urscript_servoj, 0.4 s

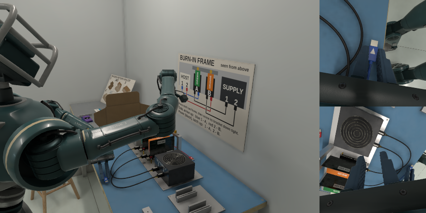R joints 99 24 -82 65 -88 105 117, 566 -163 289, -1 -1 -100, -97 -26 1, 26. L joints 70 41 -101 103 -71 47 -66, 358 39 27, -25 -60 -76, -93 37 1, 15. Torso joints 421. Base. Camera -122 -772 669, 69 66 -31, 69 -72 0
servoj([1.7233, 0.4259, -1.4249, 1.1387, -1.5329, 1.8296, 2.0367]) # right
rq_move(195) # right
servoj([1.2264, 0.7085, -1.7558, 1.7900, -1.2444, 0.8250, -1.1535]) # left
rq_move(221) # left
set_torso([0.421])
set_base([0.000, 0.000, 0.0000])

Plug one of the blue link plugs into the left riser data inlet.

servoj([1.7238, 0.4249, -1.4249, 1.1369, -1.5329, 1.8300, 2.0360]) # right
servoj([1.3284, 0.7932, -1.7249, 1.8813, -1.2283, 0.8394, -1.0082]) # left
rq_move(255) # left
